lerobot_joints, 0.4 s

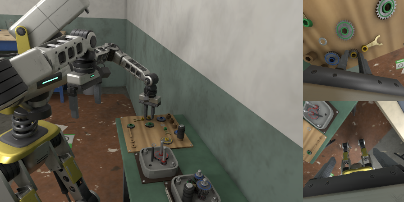R joints 114 24 -81 117 -61 96 -83, 289 -38 288, 0 0 -100, 0 -100 0, 110. L joints 84 95 -105 108 -96 70 -82, 308 477 23, 0 0 -100, -100 9 0, 28. Torso joints 391. Base. Camera 719 -609 621, -32 86 -40, 93 37 5
{"right_j1.pos": 114.5, "right_j2.pos": 23.6, "right_j3.pos": -80.5, "right_j4.pos": 116.6, "right_j5.pos": -61.2, "right_j6.pos": 96.2, "right_j7.pos": -83.4, "right_grip.pos": 100, "left_j1.pos": 84.1, "left_j2.pos": 95.4, "left_j3.pos": -105.0, "left_j4.pos": 107.7, "left_j5.pos": -95.8, "left_j6.pos": 70.0, "left_j7.pos": -82.1, "left_grip.pos": 26, "t1.pos": 390.7, "forward.pos": 0.0, "left.pos": 0.0, "turn_left.pos": 0.0}

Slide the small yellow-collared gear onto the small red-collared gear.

{"right_j1.pos": 114.5, "right_j2.pos": 23.6, "right_j3.pos": -80.6, "right_j4.pos": 116.6, "right_j5.pos": -61.2, "right_j6.pos": 96.2, "right_j7.pos": -83.4, "right_grip.pos": 100, "left_j1.pos": 83.9, "left_j2.pos": 95.3, "left_j3.pos": -105.1, "left_j4.pos": 107.5, "left_j5.pos": -95.9, "left_j6.pos": 69.7, "left_j7.pos": -82.2, "left_grip.pos": 0, "t1.pos": 390.7, "forward.pos": 0.0, "left.pos": 0.0, "turn_left.pos": 0.0}
